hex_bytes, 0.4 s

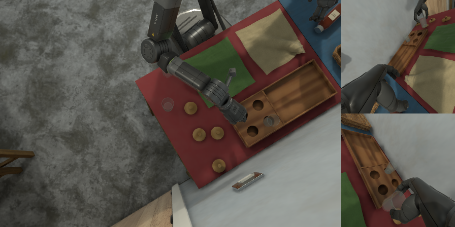R 249 1153 192, 0 100 1, 86 1 -51, 43, tips 15 18 124, 24 75 125, 6 76 125, -10 43 55, -22 41 51. L 572 1080 606, 0 100 0, -6 0 100, 68, tips 15 -6 124, 24 -88 125, 6 -88 125, -10 -40 67, -21 -39 60. Base. Camera 2057, 0 99 16, 100 0 0

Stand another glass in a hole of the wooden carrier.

7EBC8C7DD7F47EF87CB518008008008008008008008008008008008008008008007F87FC8047FB8058004A5800800800800800800800800800800800800800800800800800800
